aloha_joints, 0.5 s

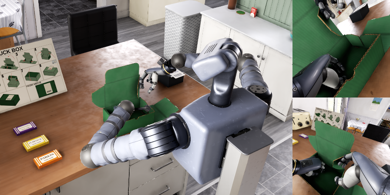R joints 85 43 -90 98 72 -45 59, 596 -74 1113, -8 43 -90, 98 19 0, 36, tips 15 21 124, 24 72 125, 7 72 125, -10 40 66, -21 39 60. L joints 46 28 -63 96 25 -59 41, 587 46 960, 13 -6 -99, -91 39 -14, 16, tips 15 -31 124, 24 -62 125, 6 -62 125, -10 -40 66, -21 -39 59. Torso joints 819. Base. Camera -671 803 2129, 67 -47 -57, -54 -84 6
[0.807, 0.482, -1.107, 1.675, 0.435, -1.034, 0.709, 0.16, 0.015, -0.031, 0.124, 0.024, -0.062, 0.125, 0.006, -0.062, 0.125, -0.010, -0.040, 0.066, -0.021, -0.039, 0.059, 1.487, 0.750, -1.575, 1.717, 1.259, -0.780, 1.038, 0.37, 0.015, 0.021, 0.124, 0.024, 0.072, 0.125, 0.007, 0.072, 0.125, -0.010, 0.040, 0.066, -0.021, 0.039, 0.060, 0.819, 0.000, 0.000, 0.000]

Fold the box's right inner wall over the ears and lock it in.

[0.793, 0.474, -1.115, 1.651, 0.420, -1.014, 0.712, 0.23, 0.018, -0.026, 0.126, 0.024, -0.062, 0.125, 0.006, -0.062, 0.126, -0.010, -0.041, 0.065, -0.021, -0.039, 0.059, 1.466, 0.810, -1.545, 1.650, 1.493, -0.761, 0.700, 0.38, 0.015, 0.021, 0.125, 0.025, 0.074, 0.126, 0.006, 0.072, 0.125, -0.011, 0.040, 0.066, -0.021, 0.039, 0.059, 0.819, 0.000, 0.000, 0.000]
